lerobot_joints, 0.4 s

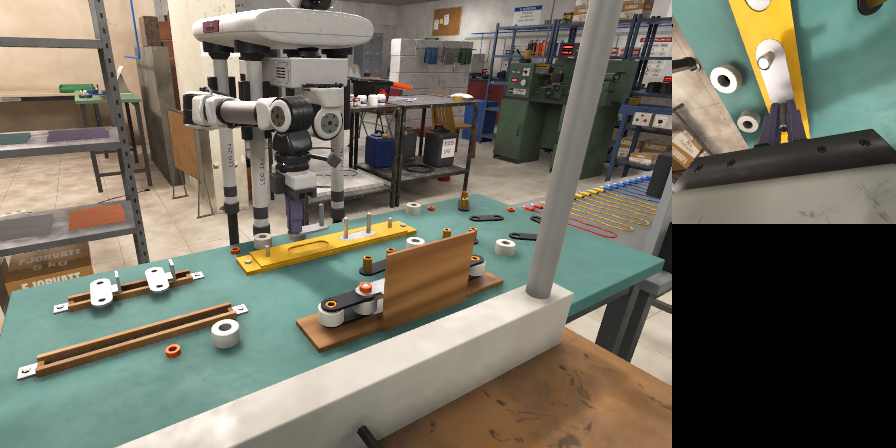R joints 94 97 -84 107 -81 94 -72, 606 -310 72, 0 0 -100, 100 -9 0, 10. Torso joints 586. Base. Camera 1289 -702 399, -75 54 -38, 58 81 2
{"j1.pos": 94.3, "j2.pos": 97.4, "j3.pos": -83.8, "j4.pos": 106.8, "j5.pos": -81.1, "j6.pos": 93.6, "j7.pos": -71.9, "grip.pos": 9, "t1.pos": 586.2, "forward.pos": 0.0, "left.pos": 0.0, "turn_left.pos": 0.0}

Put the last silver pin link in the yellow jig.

{"j1.pos": 94.5, "j2.pos": 95.4, "j3.pos": -87.1, "j4.pos": 108.2, "j5.pos": -84.5, "j6.pos": 91.3, "j7.pos": -70.8, "grip.pos": 0, "t1.pos": 586.3, "forward.pos": 0.0, "left.pos": 0.0, "turn_left.pos": 0.0}
